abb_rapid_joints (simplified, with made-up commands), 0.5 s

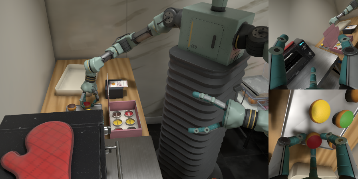R joints 14 54 -22 88 76 -83 80, 460 -474 37, 26 0 -97, 69 -70 18, 46, tips 0 -31 147, 27 15 147, -27 16 147. L joints 59 77 -76 115 -12 38 152, 453 200 388, 34 -94 -7, -94 -33 -4, 142, tips 0 82 147, 71 -41 147, -71 -41 147. Torso joints 496. Base. Camera 1061 483 870, -60 -58 -55, -70 71 3
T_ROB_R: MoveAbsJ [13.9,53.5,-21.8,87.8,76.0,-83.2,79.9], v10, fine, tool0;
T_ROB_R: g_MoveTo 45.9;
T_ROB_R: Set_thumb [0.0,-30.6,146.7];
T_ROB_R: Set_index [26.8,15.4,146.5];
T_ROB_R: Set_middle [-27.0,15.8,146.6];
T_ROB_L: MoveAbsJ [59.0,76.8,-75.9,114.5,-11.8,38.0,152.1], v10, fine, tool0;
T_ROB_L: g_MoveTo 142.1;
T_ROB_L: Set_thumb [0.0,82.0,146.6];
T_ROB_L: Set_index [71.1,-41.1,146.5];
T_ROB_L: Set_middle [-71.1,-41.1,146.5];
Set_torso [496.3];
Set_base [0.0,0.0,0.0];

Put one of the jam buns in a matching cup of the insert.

T_ROB_R: MoveAbsJ [15.1,60.3,-21.2,97.4,84.2,-89.3,86.2], v150, fine, tool0;
T_ROB_R: g_MoveTo 30.6;
T_ROB_R: Set_thumb [0.0,-27.2,146.1];
T_ROB_R: Set_index [22.6,12.9,145.3];
T_ROB_R: Set_middle [-22.6,13.1,145.3];
Set_base [-0.1,0.1,0.0];
